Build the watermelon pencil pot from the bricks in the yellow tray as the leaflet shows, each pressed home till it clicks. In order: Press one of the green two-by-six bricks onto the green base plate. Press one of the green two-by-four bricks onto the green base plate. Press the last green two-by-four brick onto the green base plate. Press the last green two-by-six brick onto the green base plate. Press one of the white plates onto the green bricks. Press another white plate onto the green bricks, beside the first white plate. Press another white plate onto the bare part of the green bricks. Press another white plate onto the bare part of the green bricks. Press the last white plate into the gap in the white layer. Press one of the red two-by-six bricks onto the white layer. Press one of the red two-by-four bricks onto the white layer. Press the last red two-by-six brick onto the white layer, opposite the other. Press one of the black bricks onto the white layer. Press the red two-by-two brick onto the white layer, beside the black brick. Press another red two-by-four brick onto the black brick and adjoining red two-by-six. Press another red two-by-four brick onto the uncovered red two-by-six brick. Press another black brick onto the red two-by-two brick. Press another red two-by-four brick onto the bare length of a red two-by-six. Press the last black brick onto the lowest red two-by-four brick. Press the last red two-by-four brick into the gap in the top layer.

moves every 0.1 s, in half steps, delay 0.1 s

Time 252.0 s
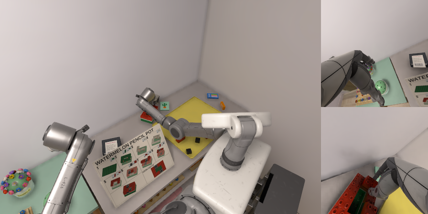C543 R484759530500600499537501593015t515528634i517570635m507549568r489547560e529720438 L403669362500600500579500438104t509510633i525388635m506387635r489387631e422662269

R502518498t501531489
R504522500t502531489
R504526500t502531489
R504530500t502532489
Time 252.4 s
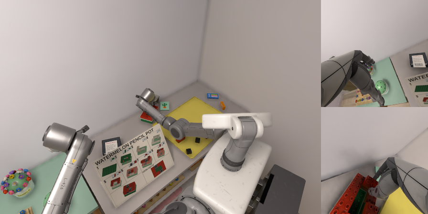C543 R484760530500600500537500593015t515528634i516569635m507549568r489547560e529720438 L404669362500600500579500438104t509510633i525388635m506387635r489387631e422662269

R504528500t503531489
R504528498t503532489
Rt503532489
Rt503531489
Rt503531489
